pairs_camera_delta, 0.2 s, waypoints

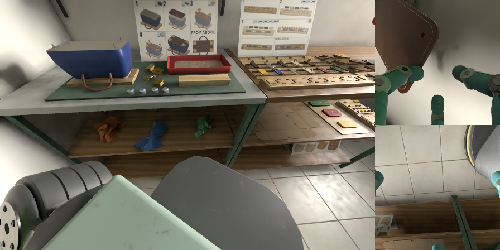R 455 191 215, 0 69 72, -86 -36 35, 142, tips 0 -82 147, 71 41 147, -71 41 147. L -549 525 617, -92 31 23, -13 31 -94, 43, tips 0 30 147, 24 -15 147, -26 -15 146. Base. Camera 1059, 0 -69 -72

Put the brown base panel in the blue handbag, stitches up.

R: position x=+0 y=+0 z=+0 rotation rx=+0.0 ry=+0.1 rz=+0.0 | L: position x=-25 y=-4 z=-7 rotation rx=-0.5 ry=-5.1 rz=+4.9 grip=+11 thumb thumb_x=+0 thumb_y=+0 thumb_z=+0 index index_x=+14 index_y=-10 index_z=+4 middle middle_x=+0 middle_y=+0 middle_z=+0 | base forward=+0 left=+0 turn_left=+0.0
